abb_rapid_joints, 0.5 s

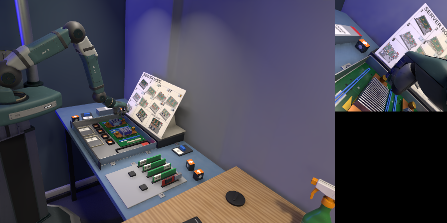R joints -73 53 114 -39 0, 209 553 912, 7 25 -97, 28 92 26, 0, tips 21 44 80, 17 47 124, 6 44 75. Torso joints 766. Base. Camera 1091 -450 1548, -45 80 -40, 85 52 9
MoveAbsJ [-73.4,53.5,113.8,-39.4,0.1], vmax, fine, tool0;
g_MoveTo 0.0;
Set_thumb [20.8,44.3,80.2];
Set_index [17.4,46.7,124.1];
Set_middle [6.1,43.9,74.6];
Set_torso [765.6];
Set_base [0.0,0.0,0.0];

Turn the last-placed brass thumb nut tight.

MoveAbsJ [-74.6,53.9,113.2,-39.2,0.0], vmax, fine, tool0;
Set_thumb [21.4,44.7,80.1];
Set_index [17.4,48.0,125.0];
Set_middle [6.0,43.7,74.7];
